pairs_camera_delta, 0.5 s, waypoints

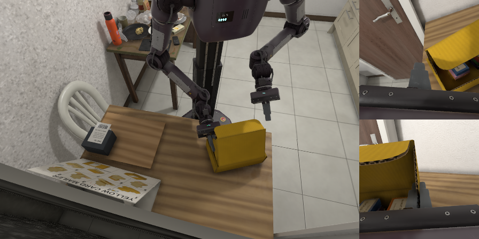R 157 129 860, 20 83 -52, -98 20 -6, 2. L 381 -6 828, 10 99 -9, -85 13 51, 0. Base. Camera 906, -5 -55 -83

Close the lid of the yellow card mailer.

R: position x=+1 y=+0 z=+1 rotation rx=+0.1 ry=+0.1 rz=-0.4 grip=+2 | L: position x=-13 y=+27 z=-39 rotation rx=+12.1 ry=+24.6 rz=+8.6 | base forward=+0 left=+0 turn_left=+0.0
